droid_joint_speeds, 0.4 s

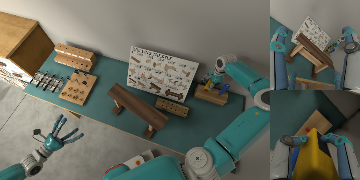R joints 57 99 -83 78 -70 66 -142, 355 -664 165, -1 0 -100, 65 -76 -1, 35, tips 0 -25 123, 24 0 122, 0 24 122, -25 0 122. L joints 87 77 -114 129 -90 -32 -11, 419 132 309, 45 -89 -8, 5 -7 100, 126, tips 0 73 123, 73 0 123, 0 -73 123, -73 0 123. Torso joints 571. Base. Camera 116 -114 1025, 42 -13 -90, -42 -91 -7

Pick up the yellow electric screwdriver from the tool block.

[0.06, 0.05, 0.05, 0.02, -0.01, 0.11, 0.01, 0.84, 0.000, 0.013, -0.015, -0.013, 0.000, -0.022, 0.000, -0.012, -0.026, 0.014, 0.000, -0.026, 0.00, 0.00, 0.00, 0.00, -0.01, 0.00, 0.00, 0.00, 0.000, 0.000, 0.000, 0.000, 0.000, 0.000, 0.000, 0.000, 0.000, 0.000, 0.000, 0.000, 0.000, 0.000, 0.000, 0.000]
